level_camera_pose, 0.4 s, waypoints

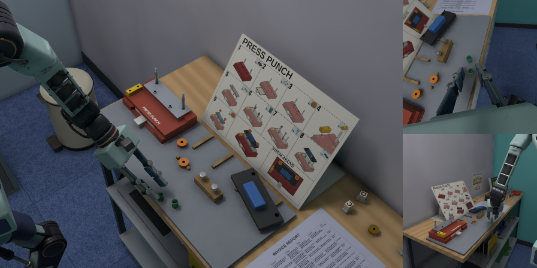R -123 1049 704, 59 77 -26, -41 0 -91, 34. Base. Camera 1117, 0 76 64, 100 0 0
R469762426559577474459500409034 B500500500

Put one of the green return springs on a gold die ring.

R471768425
